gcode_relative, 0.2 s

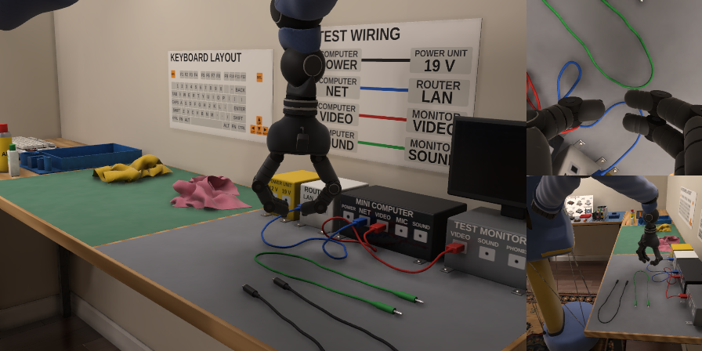R 565 -479 79, 0 4 -100, -40 91 3, 20, tips 0 -22 159, 15 20 160, -15 21 160. Base. Camera -323 -850 345, 88 43 -20, 44 -90 1

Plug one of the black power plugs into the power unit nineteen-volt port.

G91 G1 X-43.3 Y-15.5 Z-0.3 A0.0 B0.1 C11.2 S20.0
